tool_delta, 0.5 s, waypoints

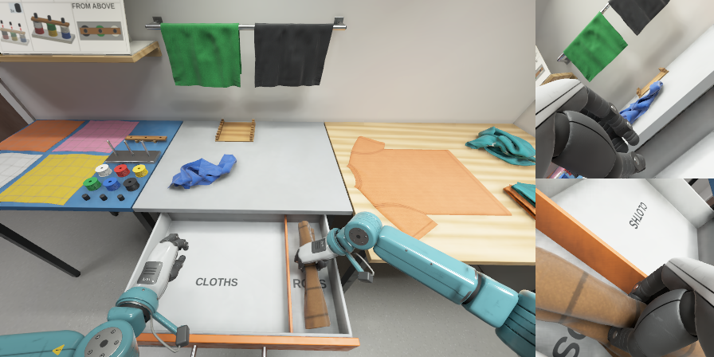R 126 613 241, 9 100 -3, -99 9 14, 1, tips 15 42 122, 21 58 125, 4 57 123. L -208 484 227, 0 82 58, -1 58 -82, 10, tips 15 -35 125, 21 -59 125, 4 -60 125. Base. Head 0 45. Camera 1291, 0 71 71, 100 0 0

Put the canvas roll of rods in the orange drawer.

R500500500501498499523t500485502i500509500m500508502 L499501500500500500499t500500500i501500500m500500500 B499500500 E500500
